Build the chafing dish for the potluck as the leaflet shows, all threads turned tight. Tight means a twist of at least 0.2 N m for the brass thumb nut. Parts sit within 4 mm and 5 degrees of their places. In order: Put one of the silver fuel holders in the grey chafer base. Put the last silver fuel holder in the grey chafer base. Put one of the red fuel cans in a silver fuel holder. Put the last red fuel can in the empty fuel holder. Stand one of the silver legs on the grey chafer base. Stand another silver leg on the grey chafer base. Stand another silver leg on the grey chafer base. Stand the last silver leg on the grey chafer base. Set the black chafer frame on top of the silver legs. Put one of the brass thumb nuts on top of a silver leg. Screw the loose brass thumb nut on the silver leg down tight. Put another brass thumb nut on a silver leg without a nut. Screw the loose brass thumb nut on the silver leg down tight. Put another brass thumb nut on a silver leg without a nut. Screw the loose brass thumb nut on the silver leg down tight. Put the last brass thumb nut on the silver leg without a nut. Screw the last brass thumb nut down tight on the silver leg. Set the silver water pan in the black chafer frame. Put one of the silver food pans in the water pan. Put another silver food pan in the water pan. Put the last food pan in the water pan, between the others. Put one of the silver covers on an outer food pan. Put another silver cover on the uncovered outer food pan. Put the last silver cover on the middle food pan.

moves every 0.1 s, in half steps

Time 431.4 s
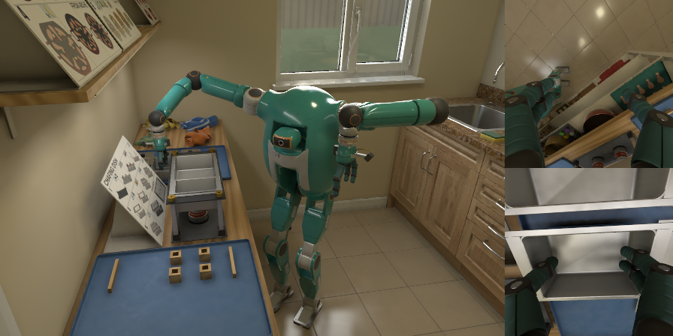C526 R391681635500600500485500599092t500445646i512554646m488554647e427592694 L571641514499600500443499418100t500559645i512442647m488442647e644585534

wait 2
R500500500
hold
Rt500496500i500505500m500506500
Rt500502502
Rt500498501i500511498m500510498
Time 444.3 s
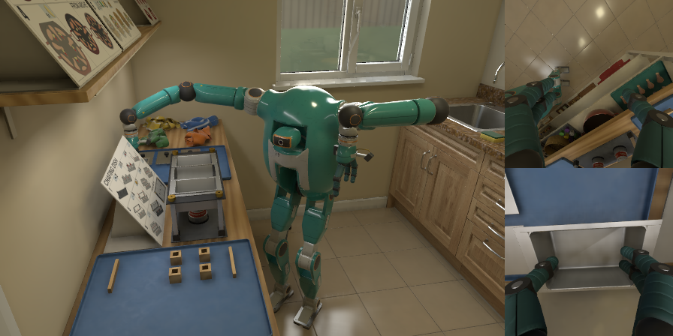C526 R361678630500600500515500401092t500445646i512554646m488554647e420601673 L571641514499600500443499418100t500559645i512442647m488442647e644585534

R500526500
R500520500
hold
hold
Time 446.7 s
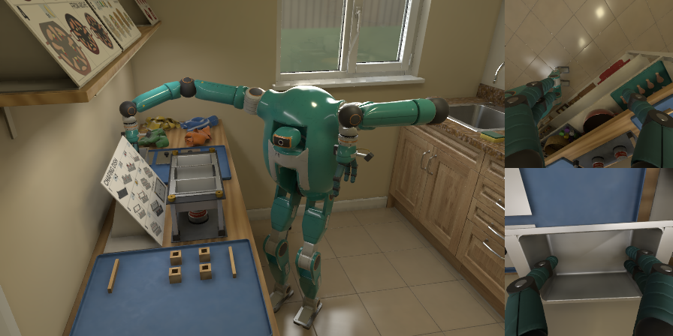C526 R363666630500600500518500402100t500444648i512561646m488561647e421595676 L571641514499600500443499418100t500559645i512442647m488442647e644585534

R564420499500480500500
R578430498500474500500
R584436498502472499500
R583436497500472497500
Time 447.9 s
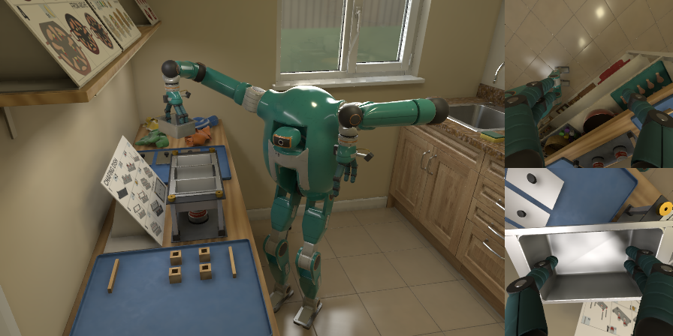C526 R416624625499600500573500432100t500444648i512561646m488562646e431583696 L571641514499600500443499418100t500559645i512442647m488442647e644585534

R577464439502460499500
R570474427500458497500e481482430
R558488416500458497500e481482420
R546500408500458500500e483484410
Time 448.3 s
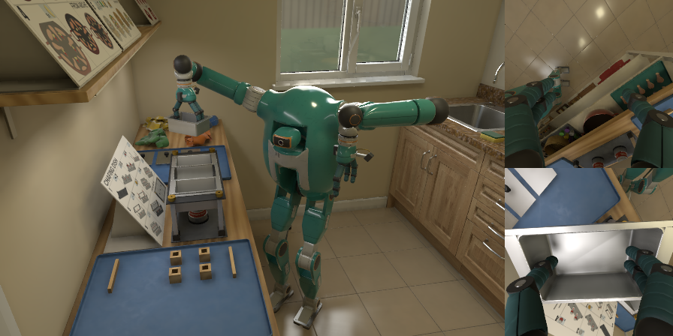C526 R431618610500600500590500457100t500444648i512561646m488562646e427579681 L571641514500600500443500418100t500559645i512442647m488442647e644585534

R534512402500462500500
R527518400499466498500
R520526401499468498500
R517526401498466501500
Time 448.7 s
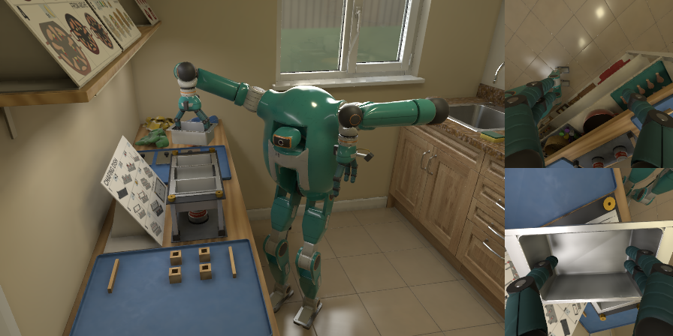C526 R437622588500600501599500483100t500444648i512561646m488562646e425579660 L571641514500600500443499418100t500559645i512442647m488442647e644585534

R514526400498468501500
R515526405497470500500
R513526415499472498500
R510526427498476501500
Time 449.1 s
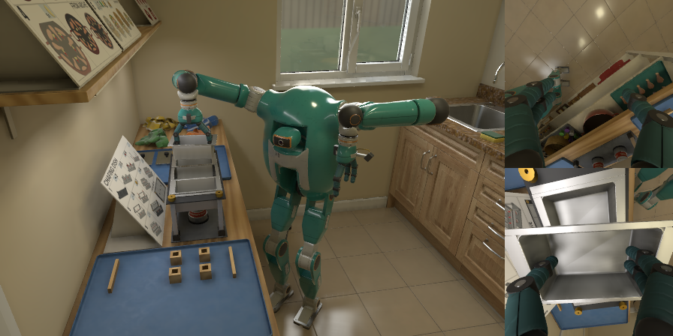C526 R440628568501600501600499507100t500444648i512561646m488562646e427582640 L571641514500600500443499418100t500559645i512442647m488442647e644585534

R508530447498482501500
R505536465498488501500
R502534480
R502528493500498500500
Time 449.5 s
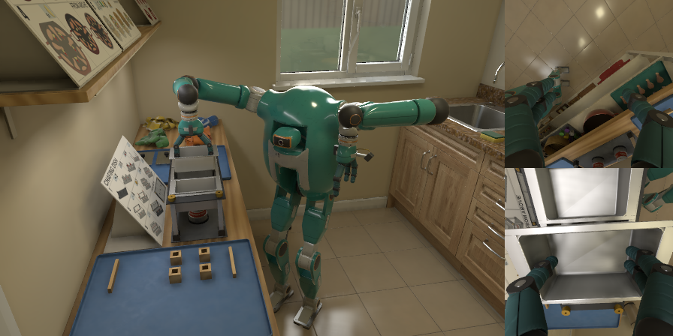C526 R442636559500600500599500516100t500444648i512561646m488562646e429586632 L571641514499600500443499418100t500559645i512442647m488442647e644585534

R502514499
hold
hold
R500500500
R499502498
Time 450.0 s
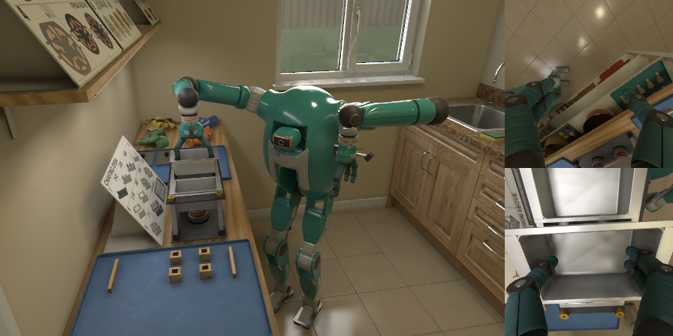C526 R442638559500600500599500517100t500444648i512561646m488562646e428587632 L571641514499600500443499418100t500559645i512442647m488442647e644585534

R497504497
R497506497498500501500
R497506497
R499506498
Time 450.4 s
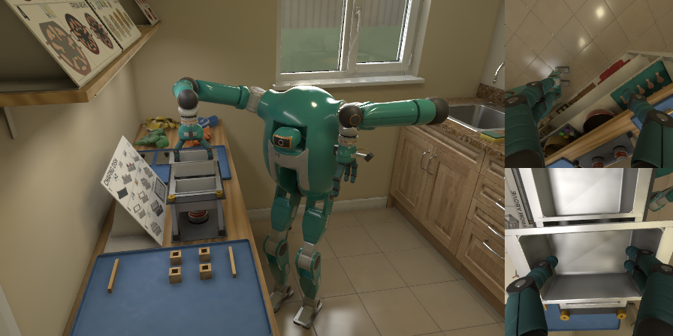C526 R441639558499600500599501517100t500444648i512561646m488562646e428587632 L571641514499600500443499418100t500559645i512442647m488442647e644585534

R500506500
R500506500
R500506500
R501508502
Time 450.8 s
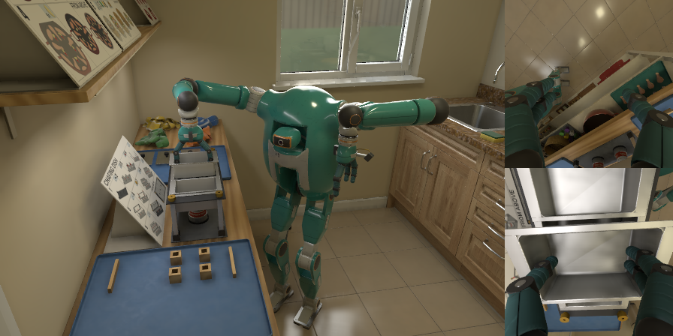C526 R441641558499600500599501517100t500444648i512561646m488562646e428588631 L571641514499600500443499418100t500559645i512442647m488442647e644585534

R501508502
R500508500
R500510500
R500510500
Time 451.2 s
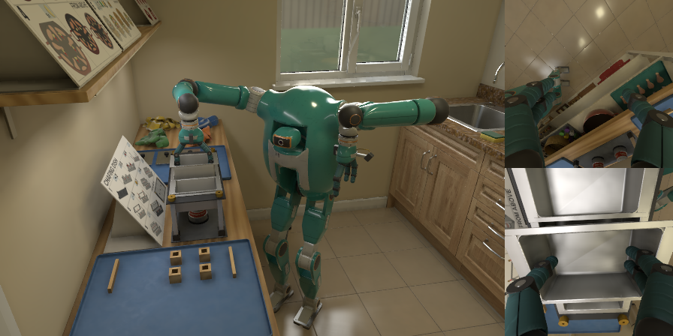C526 R441643558499600500599501517100t500444648i512561646m488562646e428589632 L571641514499600500443499418100t500559645i512442647m488442647e644585534

R500510500
R500510500e500498500
R500510500e500498500
R500508500e500502500
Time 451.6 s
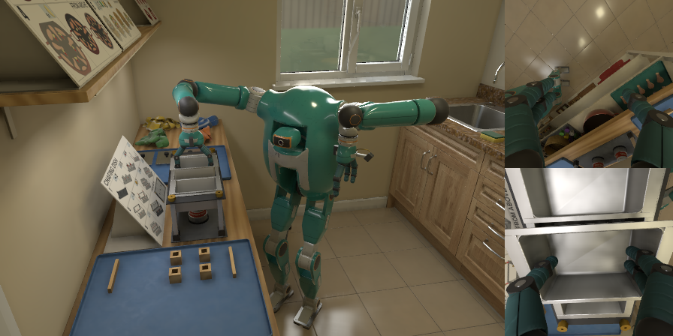C526 R441645558499600500599501517100t500444648i512561646m488562646e428589632 L571641514499600500443499418100t500559645i512442647m488442647e644585534

R500510500e498504501
R500510500
R500512500
R500508500
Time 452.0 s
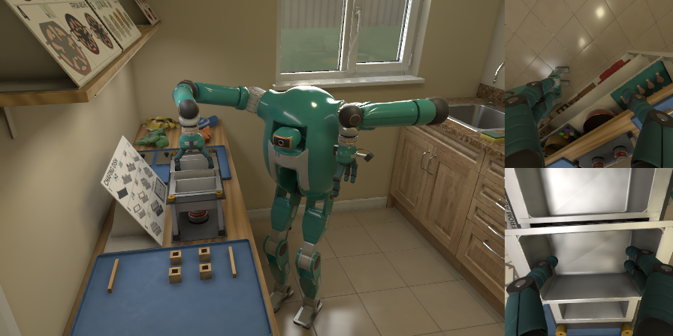C526 R441648558499600500599501517100t500444648i512561646m488562646e427590632 L571641514499600500443499418100t500559645i512442647m488442647e644585534

R500510500
R500510500
R500510500
R500510500
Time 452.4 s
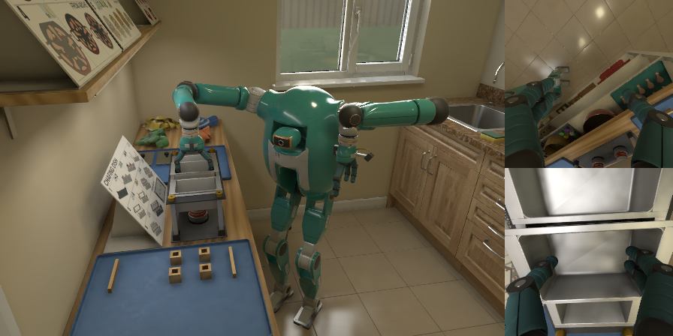C526 R441650558499600500599501517100t500444648i512561646m488562646e427592632 L571641514499600500443499418100t500559645i512442647m488442647e644585534

R500512500
R500510500
R500510500
R500510500
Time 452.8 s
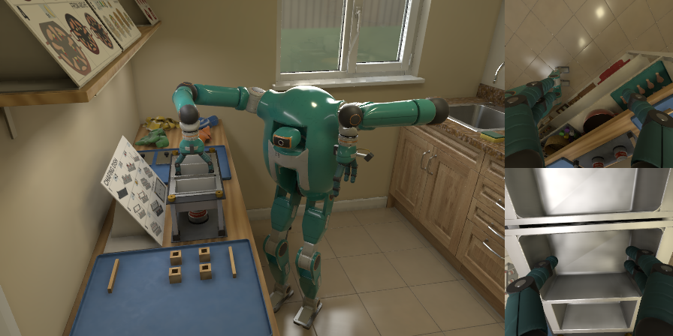C526 R441653558499600500599501517100t500444648i512561646m488562646e427593632 L571641514499600500443499418100t500559645i512442647m488442647e644585534

R500510500
R500506500
R500504500
R500504500
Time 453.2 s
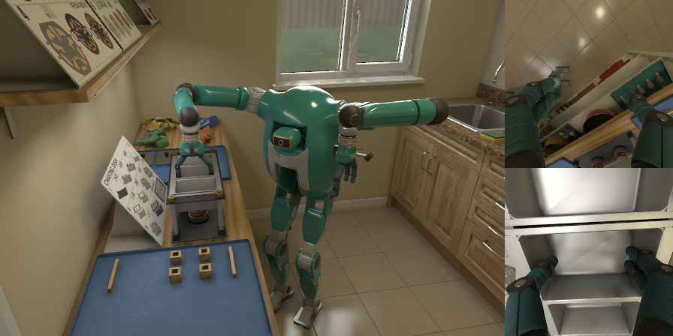C526 R441655558499600500599501517100t500444648i512561646m488562646e427594631 L571641514499600500443499418100t500559645i512442647m488442647e644585534

R500504500
hold
R500502500
hold
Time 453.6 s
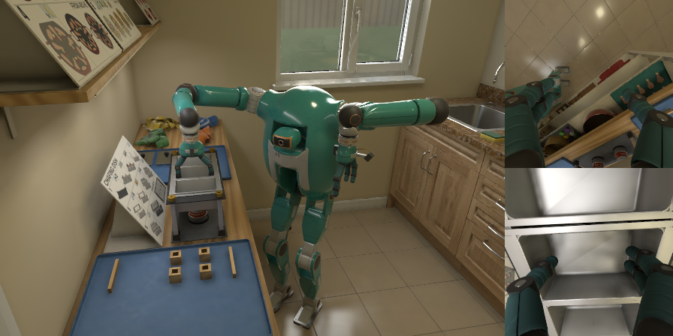C526 R441655558500600500599500517101t500444648i512561646m488562646e427594631 L571641514499600500443499418100t500559645i512442647m488442647e644585534

hold
Rt500504498i500490500m500491500
Rt500508498i500487500m500487500
Ri500486500m500487500
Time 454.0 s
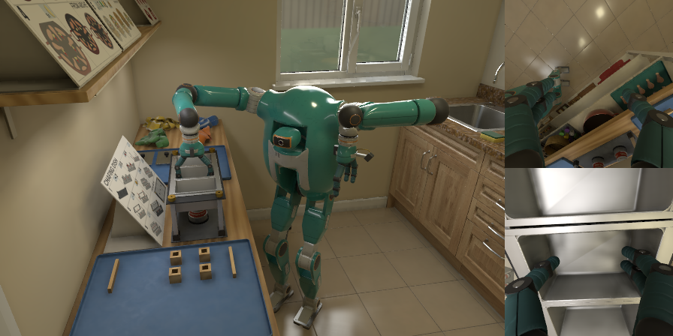C526 R441656558500600500599500517087t500449646i512553646m488553646e427594631 L571641514499600500443499418100t500559645i512442647m488442647e644585534

R500500500t500506499i500487500m500487500
Ri500487501m500487501
Rt500503500i500487500m500487500
Rt500505500i500488500m500488500
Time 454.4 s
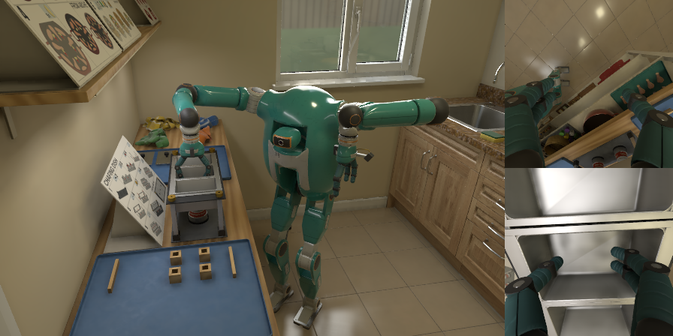C526 R441656558499600500599501517068t500453645i512538646m488539647e427594631 L571641514499600500443499418100t500559645i512442647m488442647e644585534

Rt500508500i500489500m500488500
Rt500509500i500495500m500495500
Rt500512500i500496500m500495500
Rt500501500i500499500m500499500
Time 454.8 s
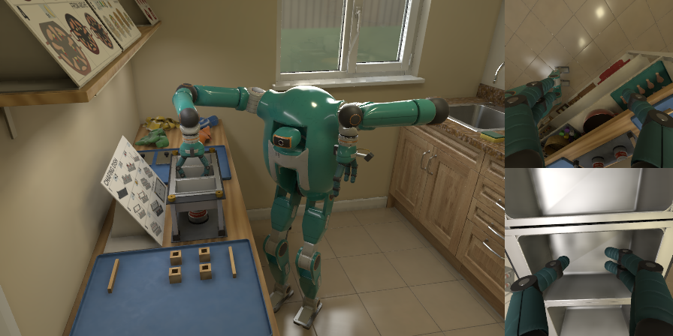C526 R441655558499600500599501517050t500464646i512531646m488531647e427594631 L571641514499600500443499418100t500559645i512442647m488442647e644585534

Rt500505499i500493499m500493499
Rt500503500i500499500m500498500
Rt500505500m500499500
Rt500504500
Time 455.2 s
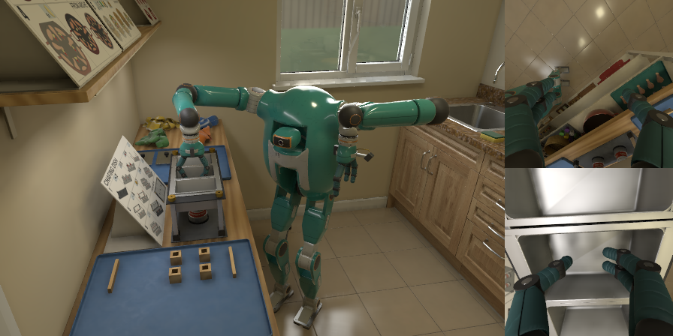C526 R441655558499600500599501517044t500468645i512528646m488528646e427594631 L571641514499600500443499418100t500559645i512442647m488442647e644585534

Rt500505499i500496499m500497499
Rt500502500i500500501m500501500
hold
R500490500i500502501
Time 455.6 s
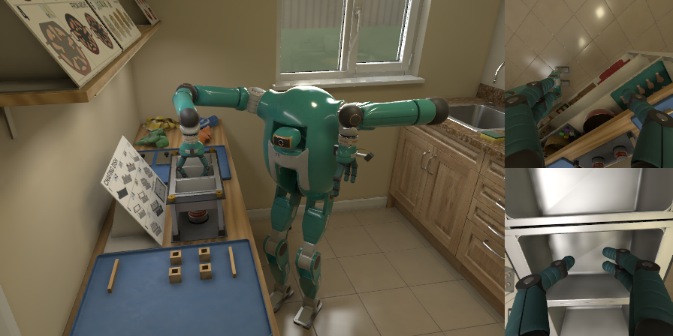C526 R441655558499600500599501517041t500470645i512528647m488528646e427594631 L571641514499600500443499418100t500559645i512442647m488442647e644585534

R500474500i500501500
R500454500
R501434502
R490426516500506500500
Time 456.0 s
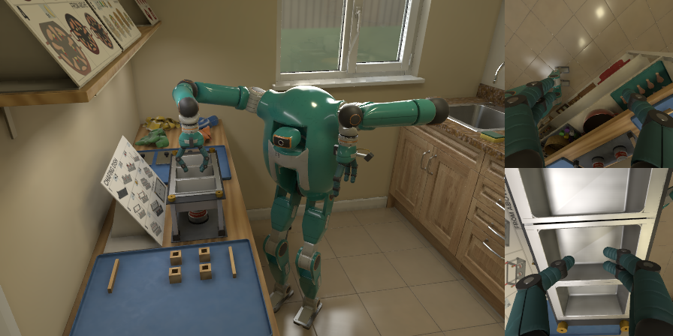C526 R441644558499600500599501516042t500470645i512529647m488529646e427590632 L571641514499600500443499418100t500559645i512442647m488442647e644585534

R469434544500516500500
R451452569502526499500
R441474582502530499500
R437488588500532500500
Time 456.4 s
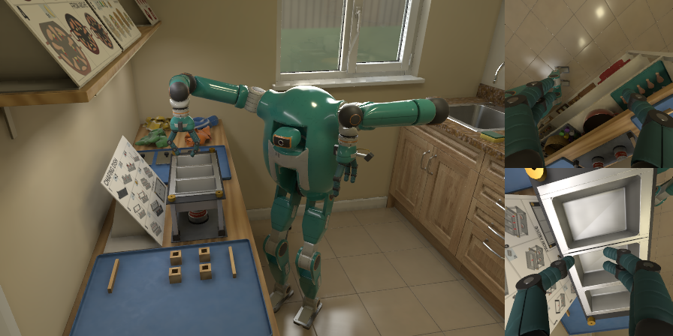C526 R430635574500600500600500497042t500470645i512529647m488529646e424585645 L571641514499600500443499418100t500559645i512442647m488442647e644585534

R436492589500534500500
R437492588502534499500e495492589
R437494588502532499500
R437496588500532500500
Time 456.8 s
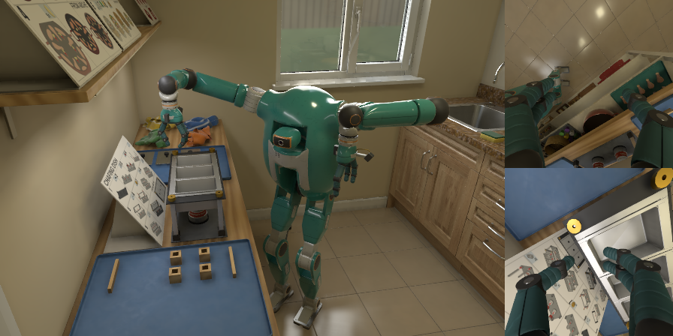C526 R416633593500600500596500472042t500470645i512529647m488529646e423584665 L571641514499600500443499418100t500559645i512442647m488442647e644585534

R436500589500534500500
R436506589502534499500
R437514588503532500500
R439520586501532502500
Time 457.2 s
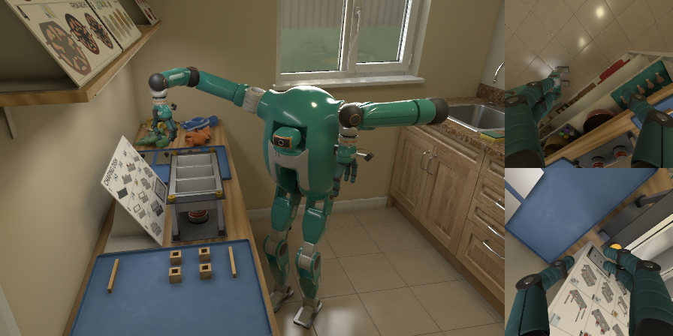C526 R402636612500600500586500449042t500470645i512529647m488529646e425585681 L571641514499600500443499418100t500559645i512442647m488442647e644585534

R439524586500532500500
R438528585500532500500
R439534584500532500500
R439538584501532502500
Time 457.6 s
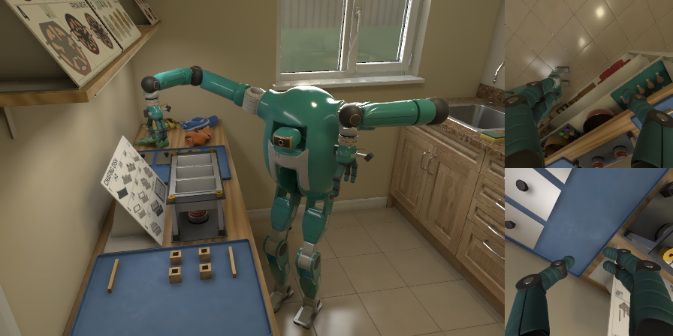C526 R389642631500600500571500430042t500470645i512529647m488529646e428587693 L571641514499600500443499418100t500559645i512442647m488442647e644585534

R441540582501532502500
R442544581500530500500
R443548578500530500500
R443550578500530500500
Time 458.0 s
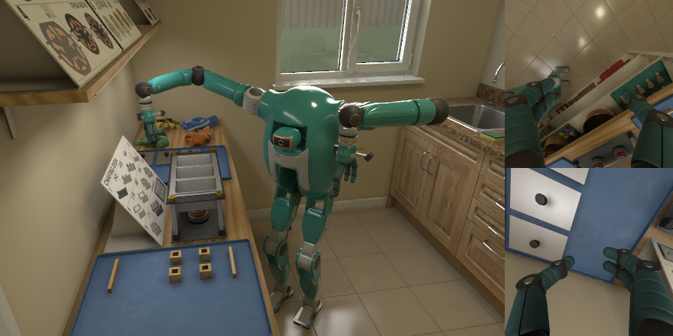C526 R376652648501600500553500415042t500470645i512529647m488529646e431588698 L571641514499600500443499418100t500559645i512442647m488442647e644585534

R444552577501528502500
R446554576501528502500
R446554573498528501500
R449552570498526501500
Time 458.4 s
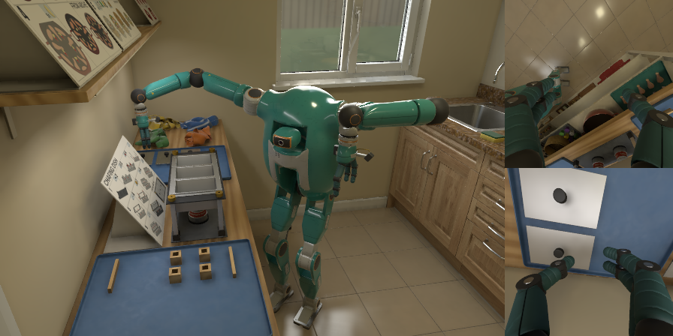C526 R364664665501600500534499406042t500470645i512529647m488529646e430590698 L571641514499600500443499418100t500559645i512442647m488442647e644585534

R454546564501524502500
R459538554501522502500
R466534546501518502500e484514477
R475526536500514500500
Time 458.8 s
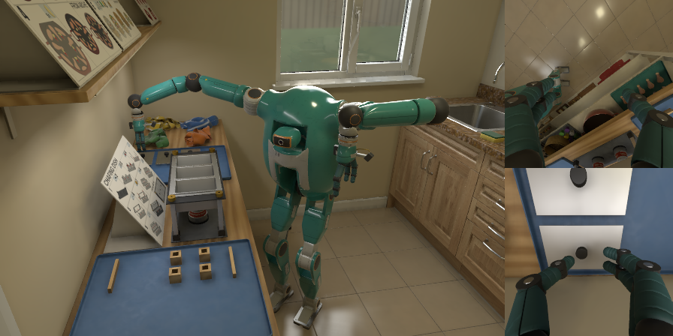C526 R356672676500600500519500402042t500470645i512529647m488529646e427595694 L571641514499600499443499418100t500559645i512442647m488442647e644585534

R480516526500510500500
R488518517501506502500
R492506506
hold
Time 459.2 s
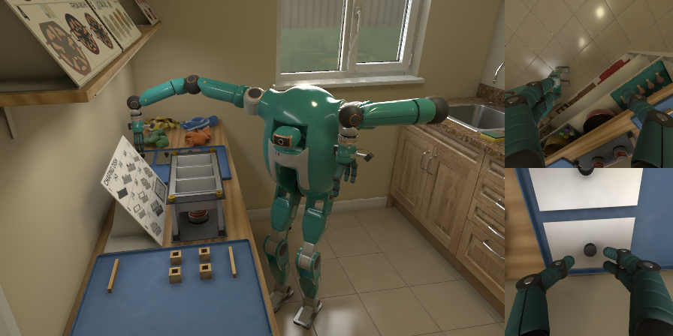C526 R354674679500600500515500401042t500470645i512529647m488529646e425597692 L571641514499600500443499418100t500559645i512442647m488442647e644585534

hold
R502500499
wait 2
R501512502
R503526500
